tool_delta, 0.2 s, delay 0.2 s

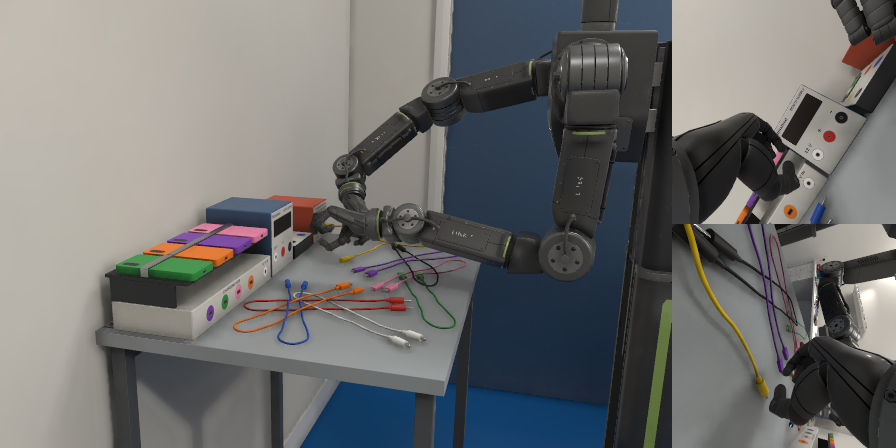R 35 397 1420, -42 79 -45, 69 -3 -72, 6, tips 14 26 90, 15 53 92, 5 36 62, -8 34 56, -18 33 50. L -39 348 1282, -77 64 2, 58 71 -40, 7, tips 15 -26 91, 15 -53 92, 5 -36 62, -9 -34 56, -18 -33 50. Base. Camera 1255, 0 24 97, 100 -1 0

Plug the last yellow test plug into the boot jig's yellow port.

R501501501498500498501t500500499i500500500m500500500l500500500 L500500500500500500501t500501499i500500499m500500499r500500500l500500500 B500500500
